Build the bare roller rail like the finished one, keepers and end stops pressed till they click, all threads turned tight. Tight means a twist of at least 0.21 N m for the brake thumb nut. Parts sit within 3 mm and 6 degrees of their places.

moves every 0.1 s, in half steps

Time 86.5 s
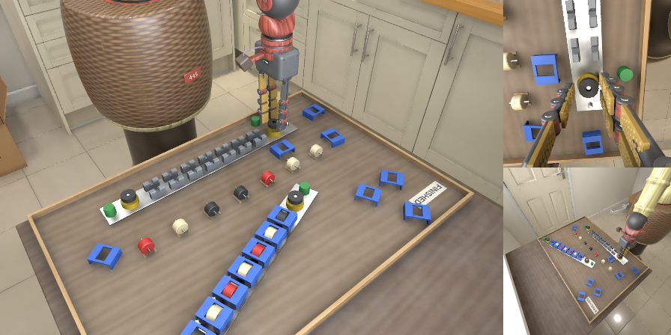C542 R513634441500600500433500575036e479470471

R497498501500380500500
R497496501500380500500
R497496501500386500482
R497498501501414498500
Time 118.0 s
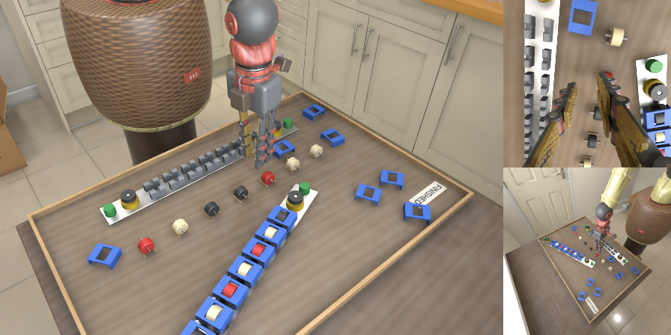C542 R501629403500600501575500434029e468473451

R466508431497524501500
R474508448497518501500
R483504465497512501500
R491502482497508501500
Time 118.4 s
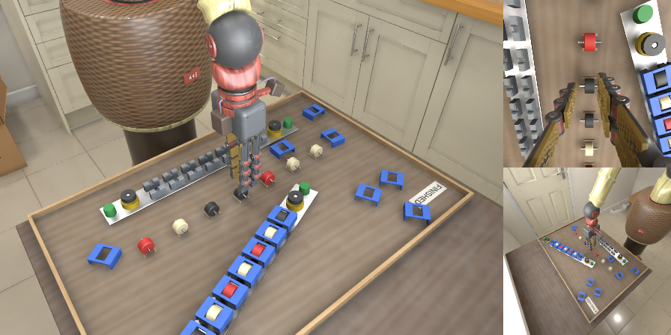C542 R495632390500600501564501423029e465478444

R494500493
hold
hold
R501496503
hold
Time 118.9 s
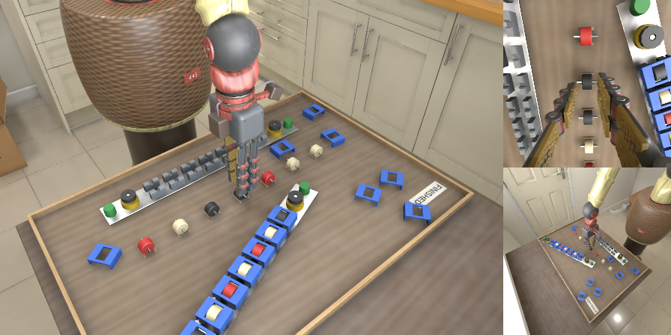C542 R494632389500600500563500422029e465478444

hold
hold
R502498505
hold
hold
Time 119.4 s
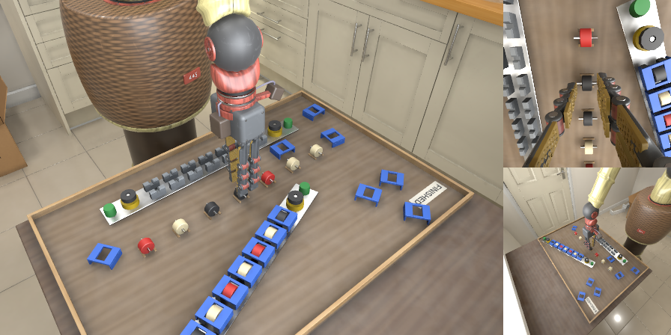C542 R495632389500600500563500422029e465478444

R501496503
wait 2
R498498504500502500500
R498500504
R498506504
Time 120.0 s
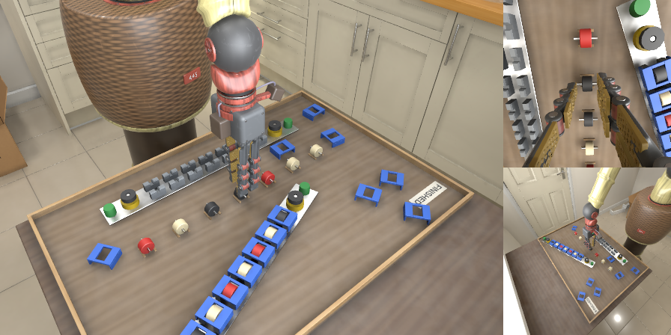C542 R495633390500600500563500422029e465478444

R499508502500500500471
R499508502
R499504502
R501502503
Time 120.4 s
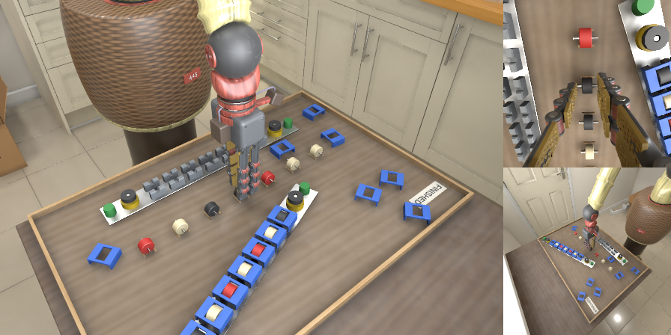C542 R495635389500600500562500422029e466480443

Re498512504
hold
hold
R498496504
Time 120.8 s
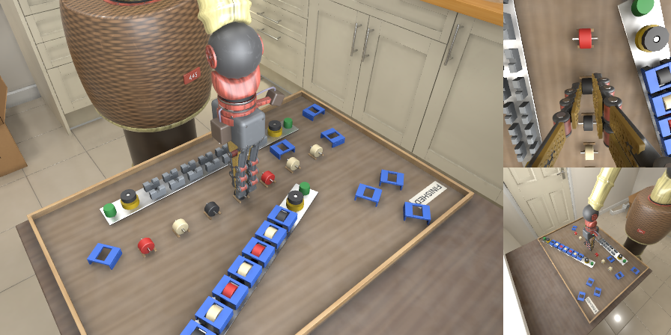C542 R495635390500600500563500422015e465481443

hold
hold
R499484502
R500472504
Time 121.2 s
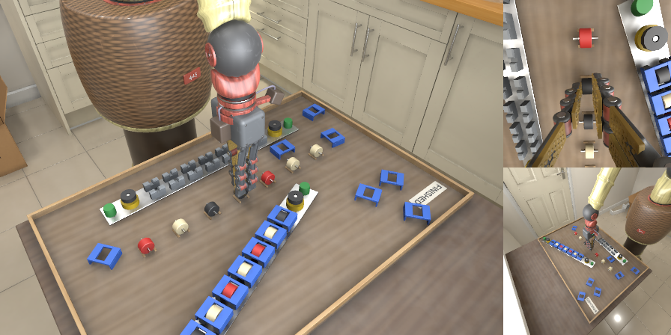C542 R495634389500600500563500422015e465480444

R502464519
R506464538
R512470563500502500500
R515480585
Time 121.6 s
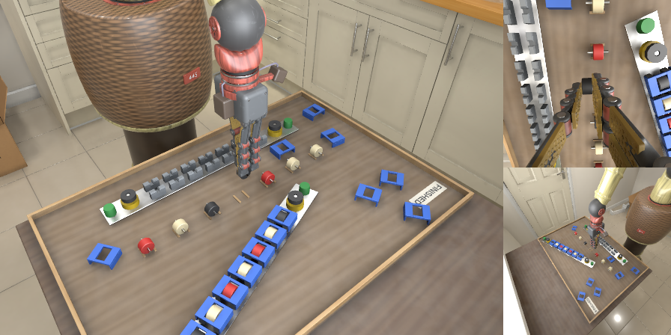C542 R497628399500600500562500421015e465473450

R519488604
R521492614
R519496609
R516500596
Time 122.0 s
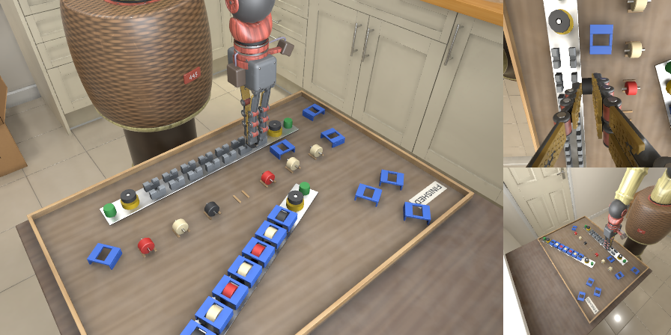C542 R501627422500600499562499421015e468467462

R511502574
R508502553
R504502533
R501500521
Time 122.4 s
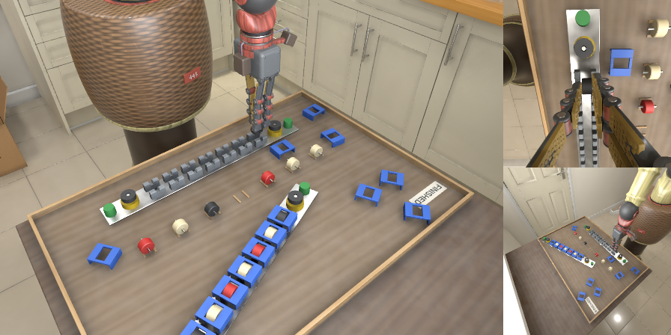C542 R503628433500600500562500421015e471465468

hold
hold
hold
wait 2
R496498498
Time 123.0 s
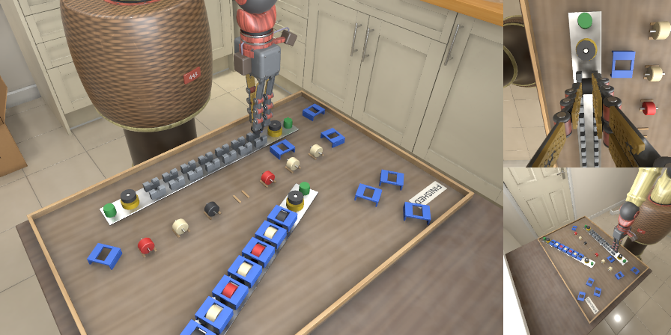C542 R503628433500600500562500421015e471465468

hold
hold
hold
R497502501
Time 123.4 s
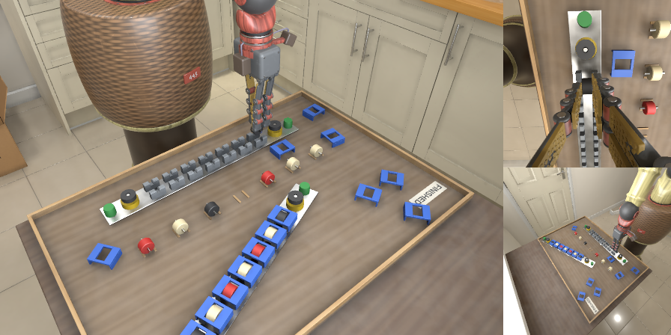C542 R503628433500600500562500421015e471465468

R497508501
R497518501
R498524499
R497520501
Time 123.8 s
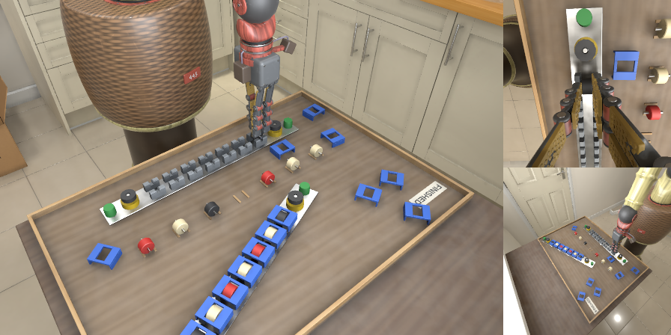C542 R503633433500600500562500421015e472468466

R499510502
hold
hold
R497496501
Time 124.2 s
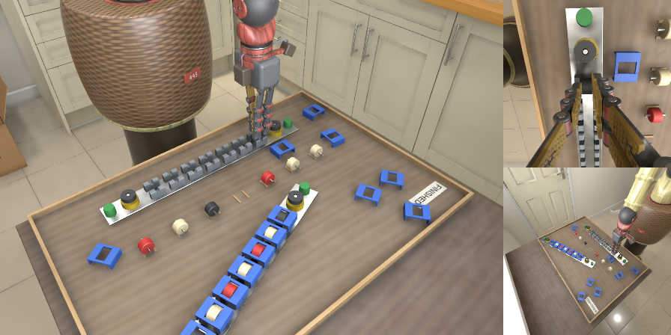C542 R503634433500600500562500421015e473469465

hold
R498496499500500500510
R498496499500500500509
hold
hold
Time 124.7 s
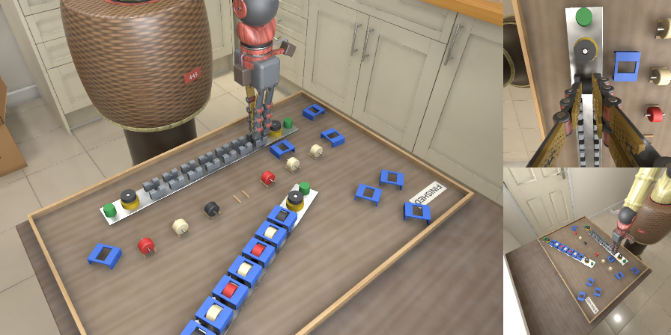C542 R503634433500600500562500421017e473469465

hold
hold
R499496502
R499486502
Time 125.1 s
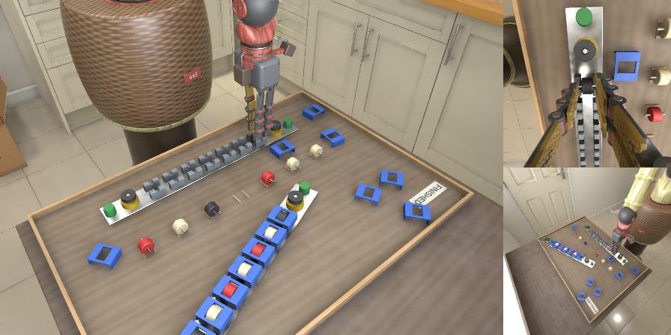C542 R503634433500600500562500421024e473469465

R500476500500500500506
R511478496
R523486493
R542492487500500500500
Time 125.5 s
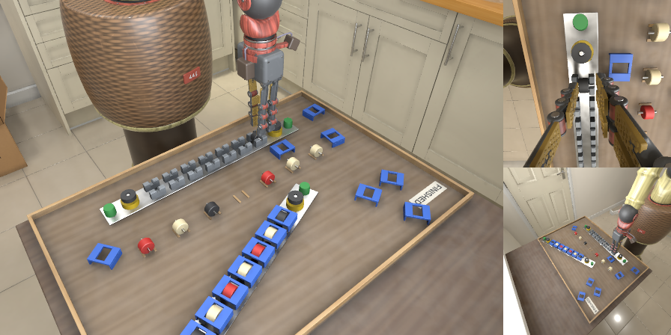C542 R506630432500600500562500421028e473468467

R561492478
R576494474
R584496473500498500500
R578502475
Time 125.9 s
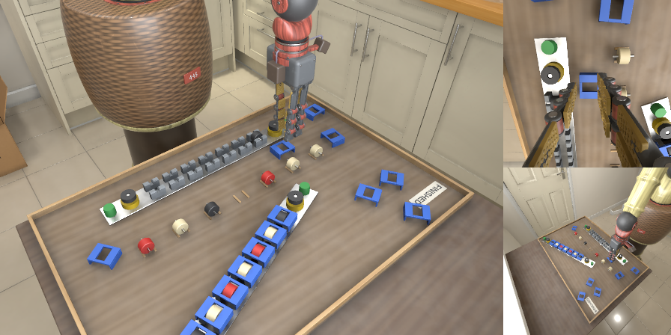C542 R522629427499600500562501422030e481472465

R568508477
R552510483
R537506487
R522502491
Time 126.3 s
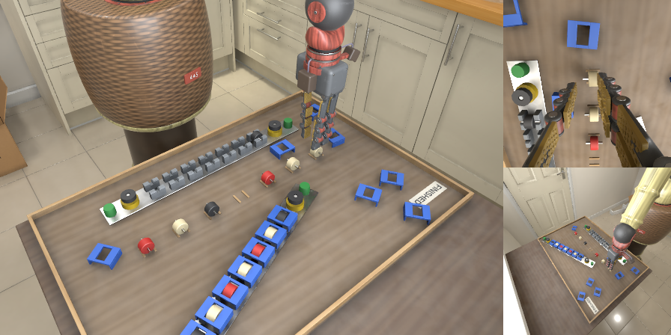C542 R535632423499600500563501422030e487478464

R511500496
R504500497
hold
R497498501
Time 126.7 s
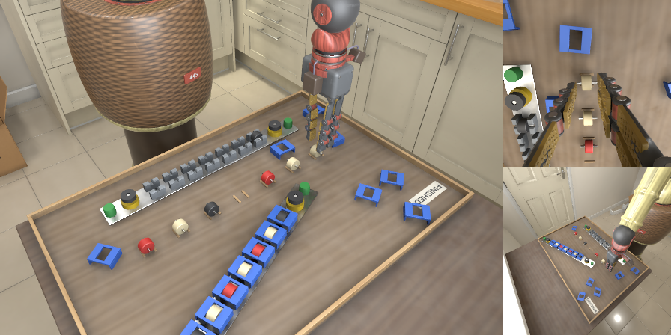C542 R536632422500600500563500422030e488479463

hold
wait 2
R497500501500498500500
R496502500
R496506500
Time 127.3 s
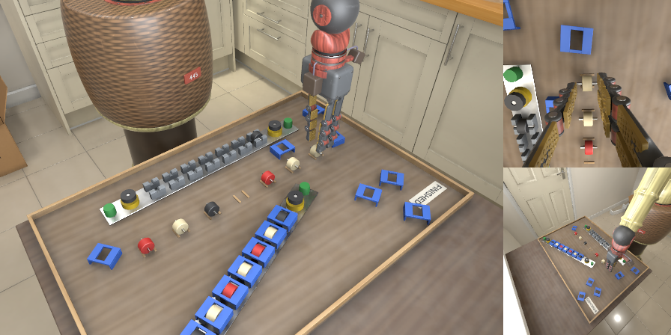C542 R536633422500600500563500423030e489479463

R497508501501500498470
R497510501
R498506499
R498502499
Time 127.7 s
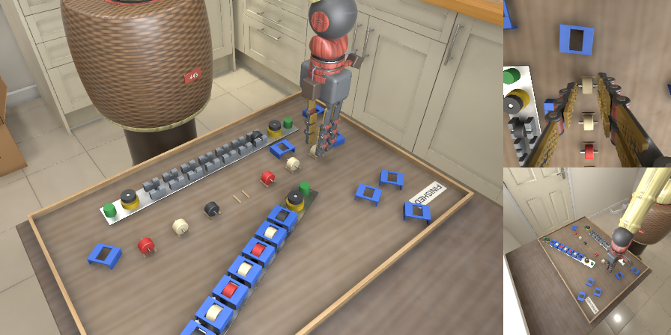C542 R536635422500600501563500423028e489481462

hold
hold
hold
hold
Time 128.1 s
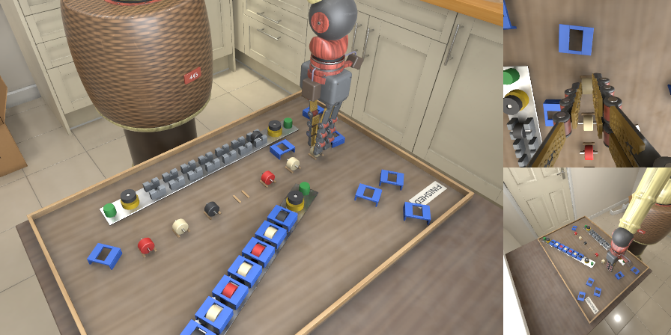C542 R536636422500600500563500423015e489481462

hold
R498484499
R496472500
R481460502
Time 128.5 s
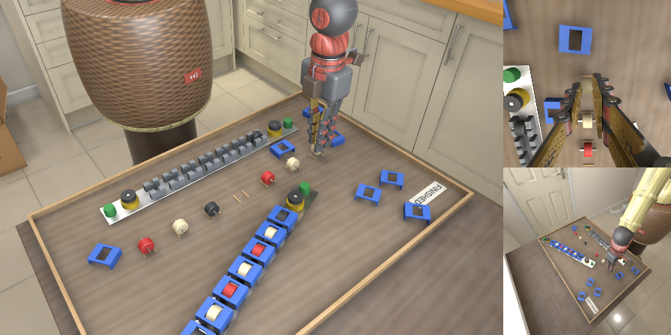C542 R536633422501600500563500423015e488479463

R462456506
R439462507
R419474508
R401486508499502502500
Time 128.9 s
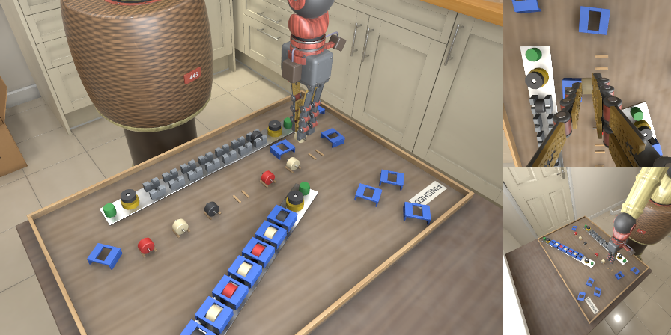C542 R524626423501600500563499423015e480471465

R391492510
R395500512
R406506511502502501500
R428506508
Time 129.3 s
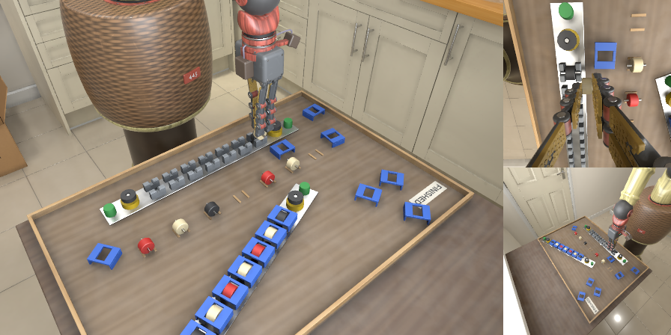C542 R502626425501600500562499422015e469465465

R446504506
R468506502
R480508504499500502500
R491504505
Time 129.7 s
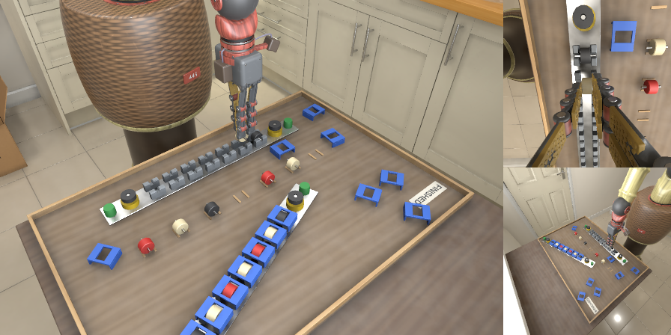C542 R494628426500600500562500422015e465465464

R496500503
hold
hold
R500500500
R500506500
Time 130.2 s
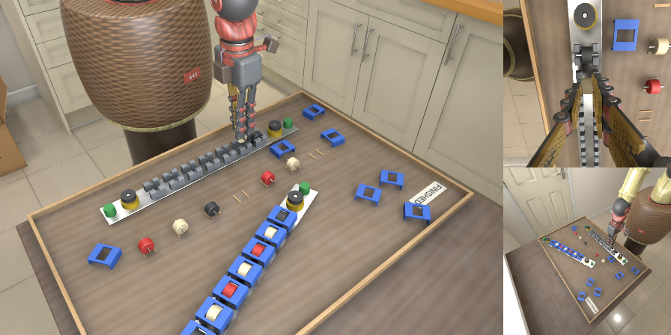C542 R494628426500600500562500422015e466466464

R499518502
R499524502
R499518502
R497508501
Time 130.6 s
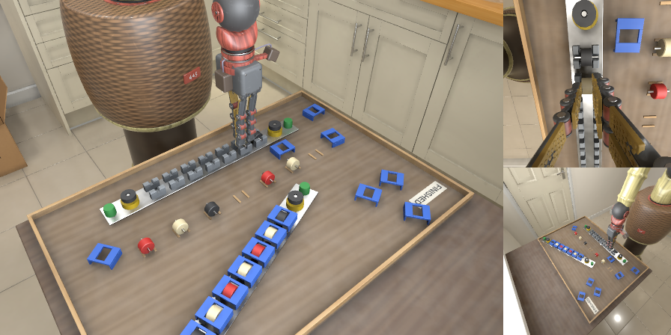C542 R494633426500600500562500422015e467469461

R497500501
hold
hold
R499498502500500500510
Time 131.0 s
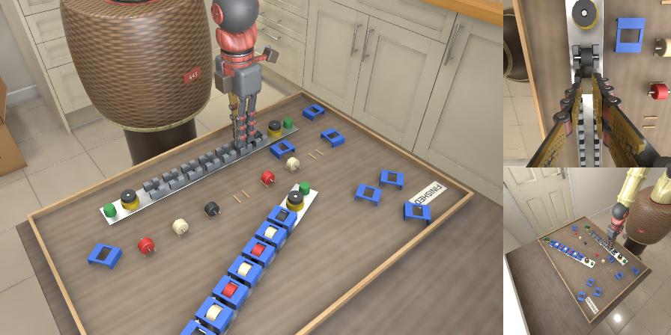C542 R494634426500600500562500422015e467469461

R500498500500500500509
hold
hold
hold
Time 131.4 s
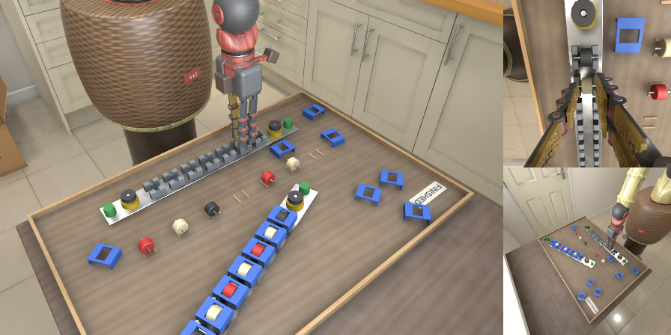C542 R494634426500600500562500422024e468469461

hold
R497494501
R497484501
R500476500500500500506
R508478488
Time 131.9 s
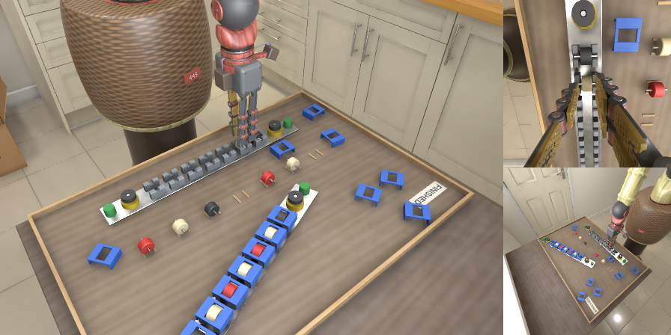C542 R494631426500600500562500422024e467468462

R515486474
R526490450
R536494433
R541500424
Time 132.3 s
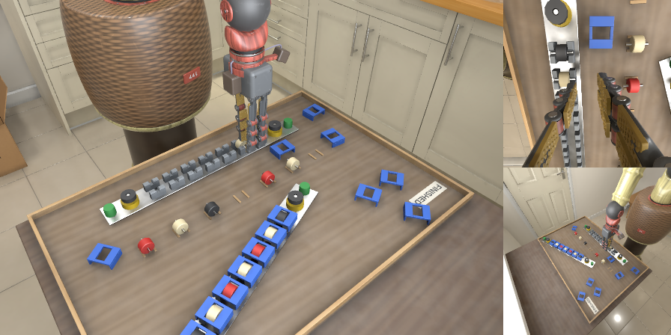C542 R500629416500600500562500422030e468470458

R539506428
R533506440498498499500
R522506457
R513504473
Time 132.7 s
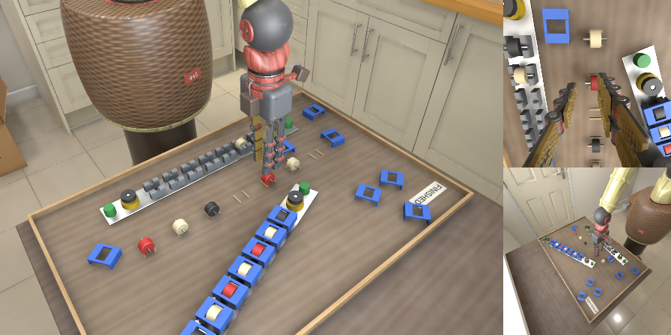C542 R507631402499600501563501422030e472476452

R507502486
R504500495
hold
hold
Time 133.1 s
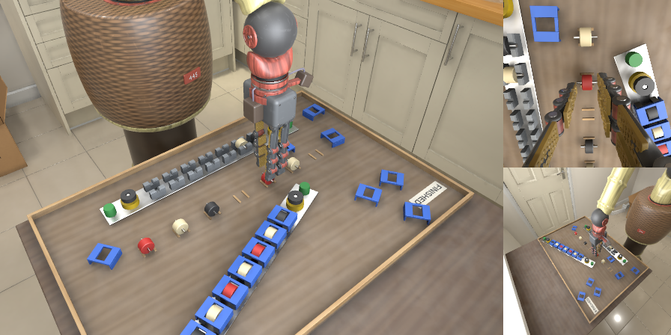C542 R508632400500600500563500422030e473478450

R499496502
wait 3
R500496504
hold
hold
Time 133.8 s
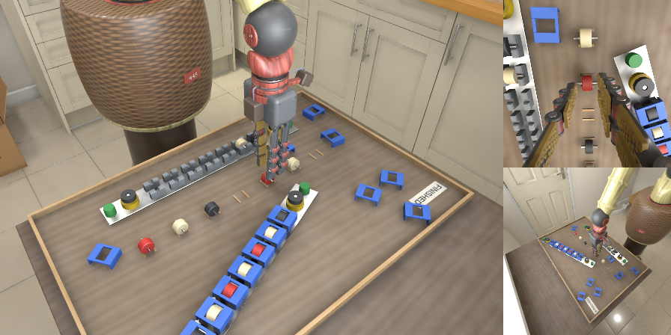C542 R509632400500600500563500422030e473478451

hold
R497500501
R497504501
R497506501
R499508502500502500470
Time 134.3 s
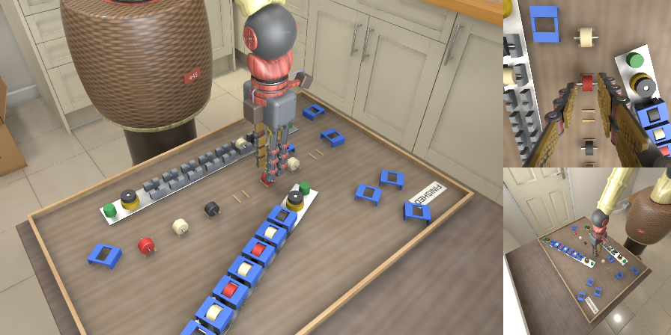C542 R508633400500600500563500422030e473479450

R499508502
R499506502
hold
hold
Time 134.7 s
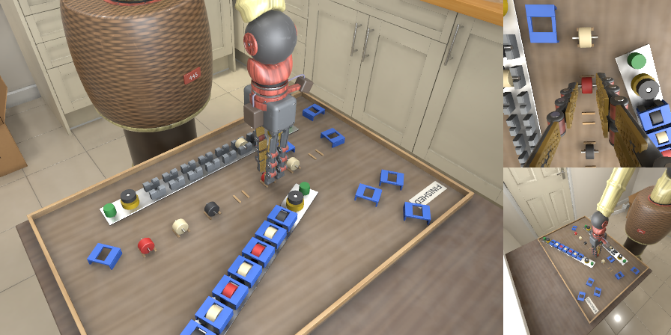C542 R509635400500600500562500422023e473480449

hold
hold
hold
R499498502
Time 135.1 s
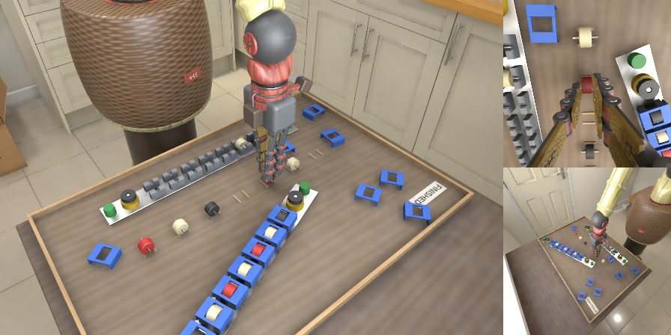C542 R508635400500600500562500422015e473480449

hold
hold
R499486502
R497474505
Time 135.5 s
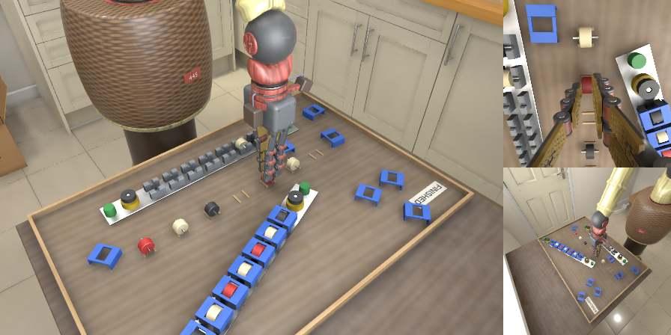C542 R508635400500600500562500422014e473479450

R488464512
R471462524
R452470539
R438480552
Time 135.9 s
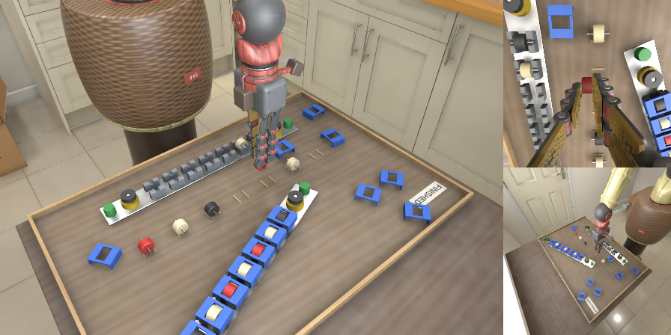C542 R503628405500600500562500422014e469472454

R431490558
R431496556
R445500547
R460502534
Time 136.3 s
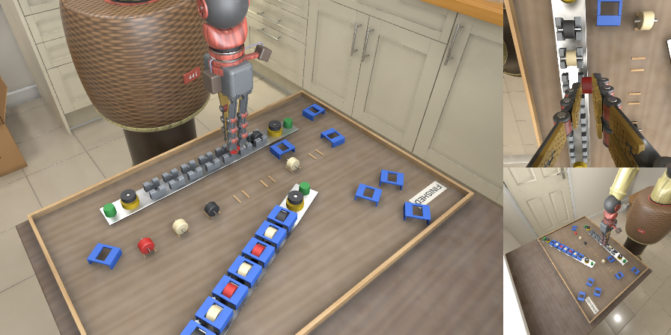C542 R489627416500600500562500422014e462466459

R474500521
R484500515
R492498507500500500500
hold
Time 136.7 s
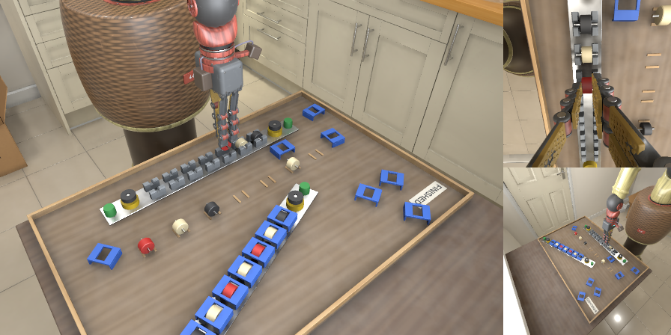C542 R485628419500600500562500422014e460465460

hold
R499502502
R499508502
R499518502
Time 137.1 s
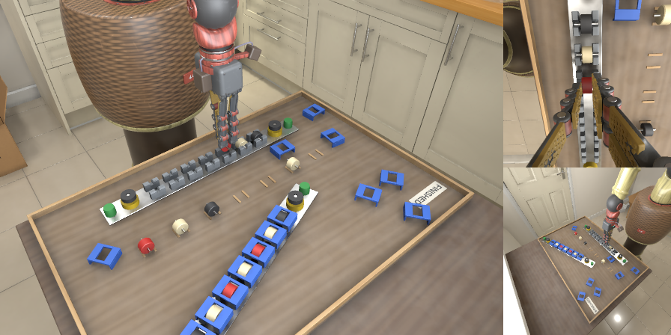C542 R485629419500600500562500422014e461466459

R499524502
R499520502
R499508502
hold
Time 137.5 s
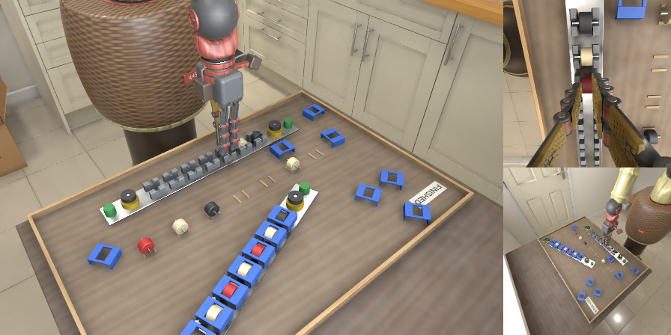C542 R485634419500600500562500422014e462469457

hold
hold
hold
R500498500500502500510
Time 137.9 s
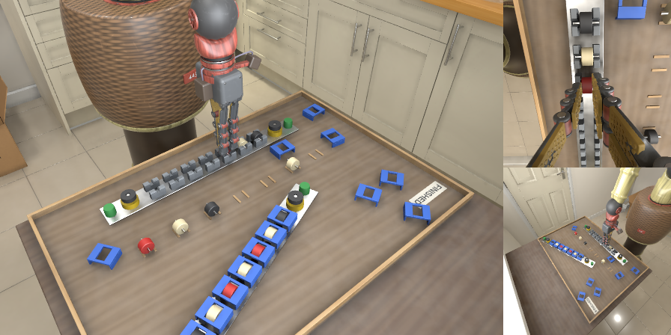C542 R485634419500600500562500422014e462469457

R499498502500502500509
hold
R499496502
hold
